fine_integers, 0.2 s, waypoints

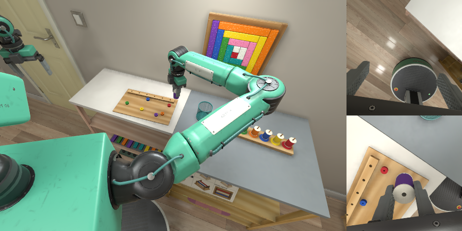R 540 -408 176, 1 1 -100, -97 -25 -1, 30. L 637 238 296, 0 0 -100, 0 -100 0, 110. Base. Camera -77 -271 753, 62 -13 -77, -17 -98 2
53984,-40754,17574,-24682,19211,-16,3035,63687,23807,29576,31415,7,-33,11000,0,0,0

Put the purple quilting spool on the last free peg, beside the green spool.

51291,-45383,17677,-24710,19245,-22,2646,63683,23806,29592,31415,7,-16,11000,4,4,3
